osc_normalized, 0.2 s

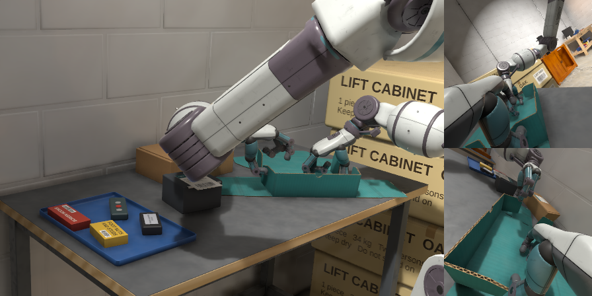R 706 -67 10, 0 -1 -100, 33 94 -1, 34, tips 23 20 140, 23 96 141, 9 54 93. L 664 115 83, 0 -53 -85, 0 85 -53, 36, tips 23 -19 140, 23 -97 141, 9 -54 93. Base. Camera -784 747 571, 92 -29 -27, -29 -96 6

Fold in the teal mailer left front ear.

[0.000, 0.000, 0.000, 0.000, 0.000, 0.000, 0.34, 0.000, 0.000, 0.000, 0.000, 0.000, 0.000, 0.000, 0.000, 0.000, -0.041, -0.142, 0.010, 0.000, 0.000, 0.000, 0.41, 0.000, 0.000, 0.000, 0.000, 0.000, 0.000, 0.000, 0.000, 0.000, 0.000, 0.000, 0.000]
